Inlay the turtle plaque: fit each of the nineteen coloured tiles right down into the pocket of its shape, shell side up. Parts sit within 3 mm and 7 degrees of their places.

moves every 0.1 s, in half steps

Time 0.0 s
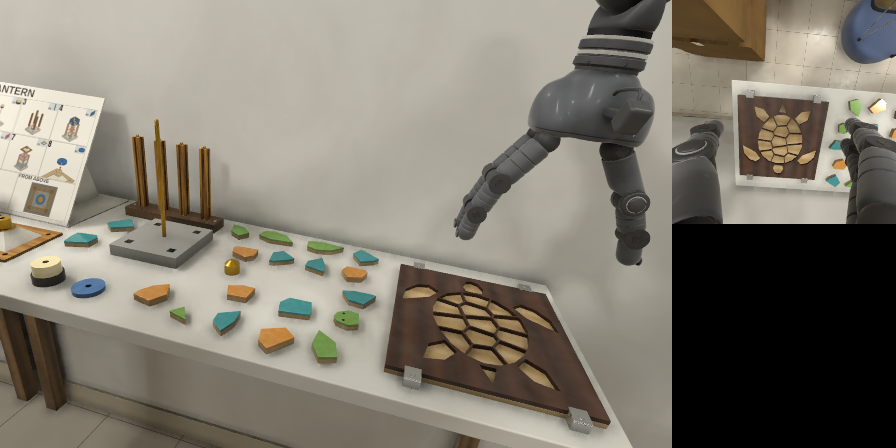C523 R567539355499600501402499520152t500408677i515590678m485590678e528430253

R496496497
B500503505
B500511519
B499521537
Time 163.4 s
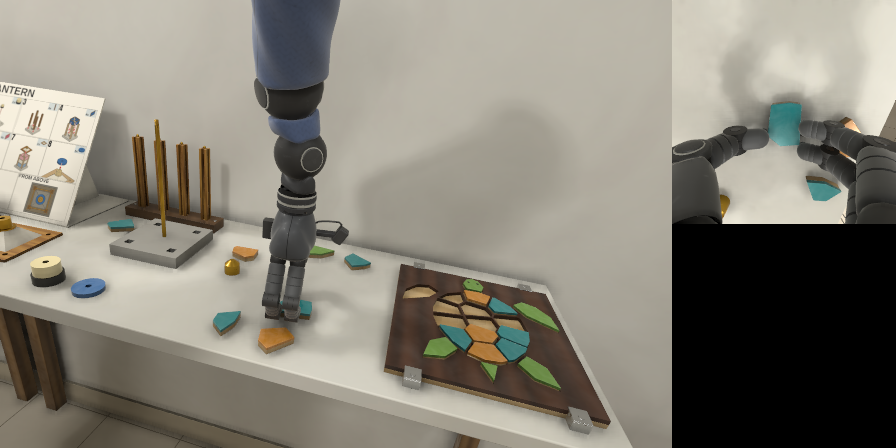C523 R491598392499600500491500400033t500471659i515526660m485527660e492429318

R499470498500504500500
R508456498502520499500
R521452497500540500500
R543458497500558500500e507500474
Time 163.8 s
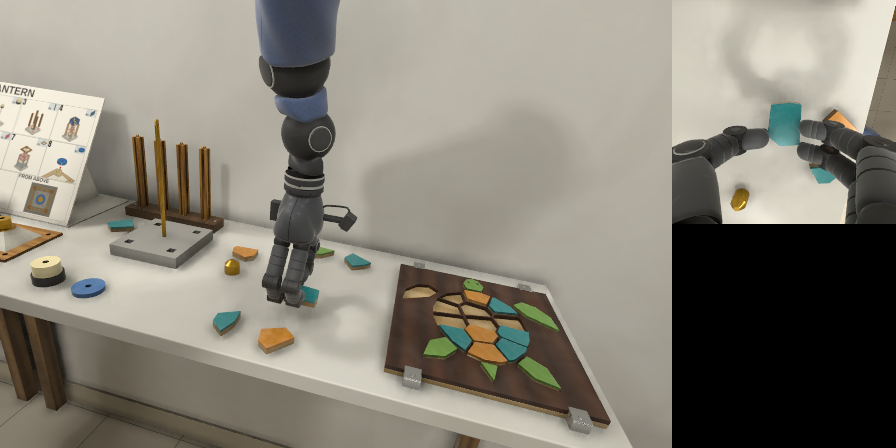C523 R495590392499600500471500404033t500471659i515526660m485527660e491425312

R561468497500570500500
R570480497500578500500
R568490498499582498500
R567496496499584498500
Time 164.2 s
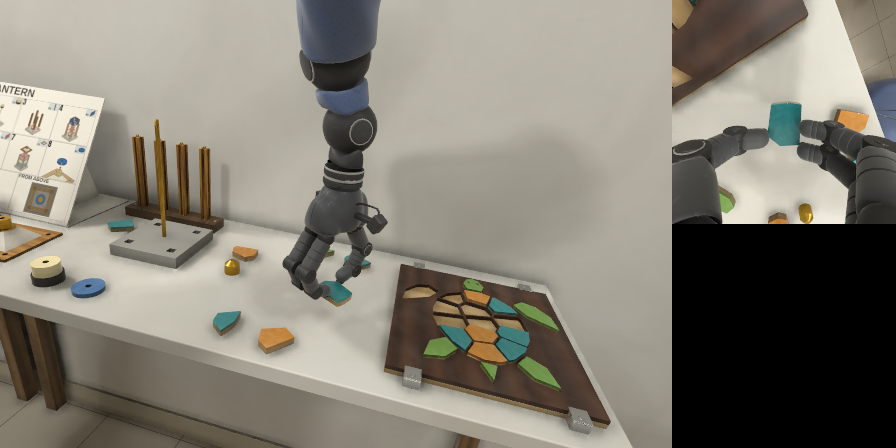C523 R508587392499600500428500430033t500471659i515526660m485527660e495429306

R565496497499584498500
R563496496499582498500
R561496497499582498500e526542490
R559498498499584498500e524542490
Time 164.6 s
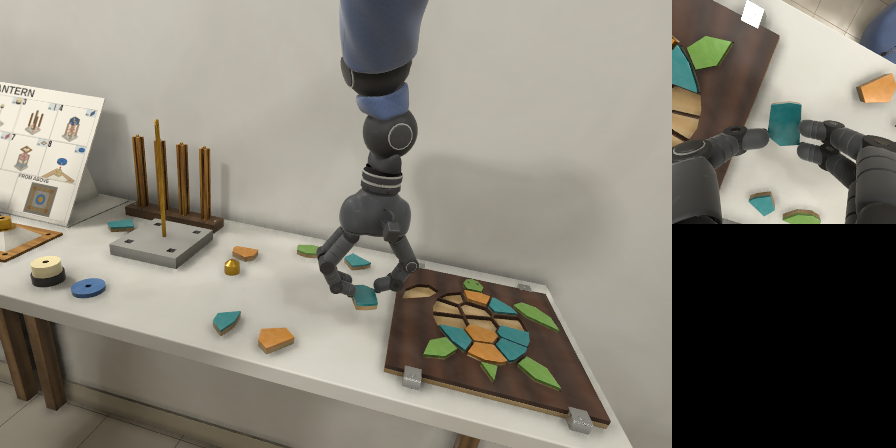C523 R522587391499600500401499485033t500471659i515526660m485527660e501437301

R559496498501584497500
R561498497499582498500
R563496496500582500500
R561496497502584499500
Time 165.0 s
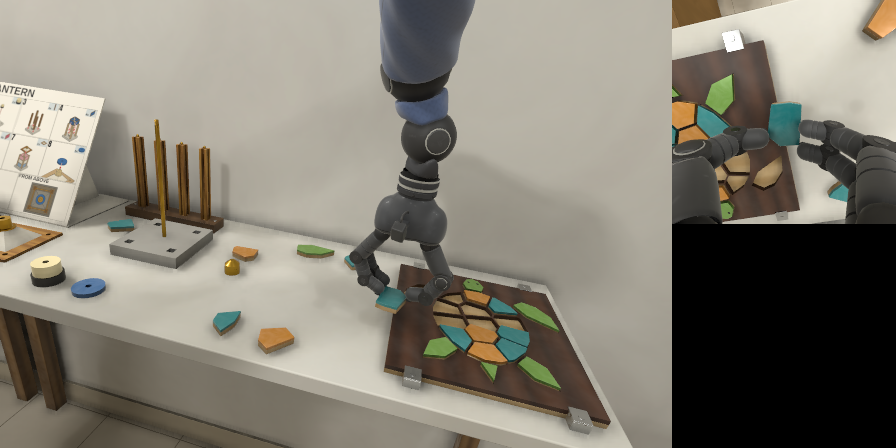C523 R537587391499600500415499553033t500471659i515526660m485527660e506445298

R561496497501584497500
R564496498499582498500
R567498496499582498500
R570500497499580498500
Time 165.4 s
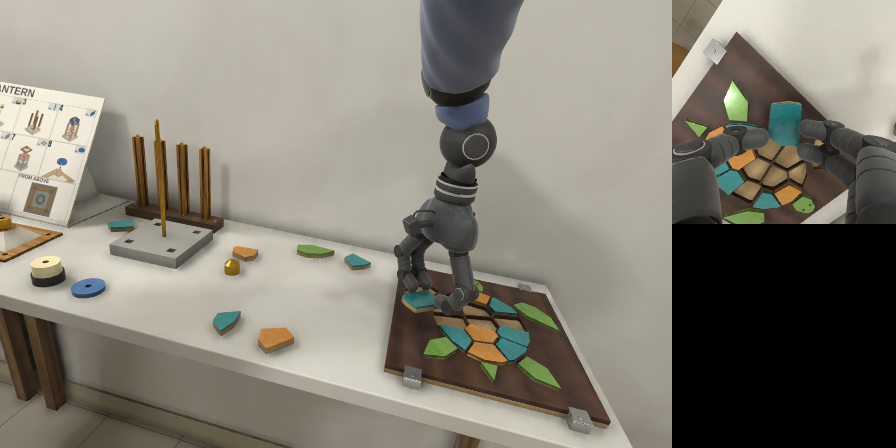C523 R552587391499600501462499593033t500471659i515526660m485527660e510455296

R570502497501574497500e517554516
R561508497501564497500e514552515
R550510498501550497500e513552518
R530516497500532500500e511546517
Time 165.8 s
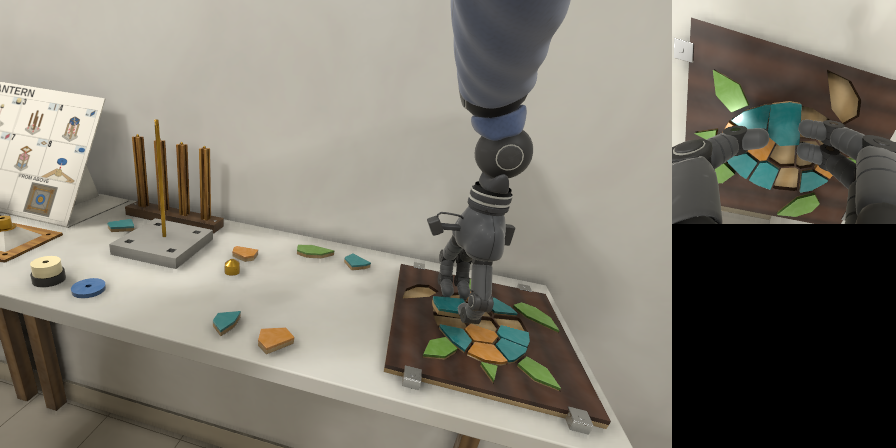C523 R565590391499600501505499600033t500471659i515526660m485527660e513465298

R512518497500518500500
R501512497
hold
R496496497501500497500
